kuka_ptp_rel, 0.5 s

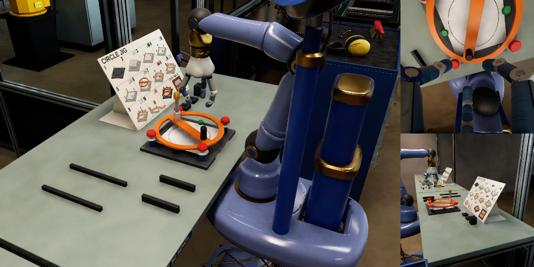R joints 22 -25 13 112 6 92 129, 281 0 204, 0 0 -100, -75 -66 0, 54, tips 0 -35 146, 30 18 147, -30 18 147. Torso joints 377. Base. Camera -182 974 747, 36 -77 -53, -90 -43 0

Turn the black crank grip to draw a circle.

PTP_REL {A1 -1.36, A2 1.71, A3 -1.02, A4 -5.37, A5 -0.99, A6 3.91, A7 -5.73}
GRIP(53.5)
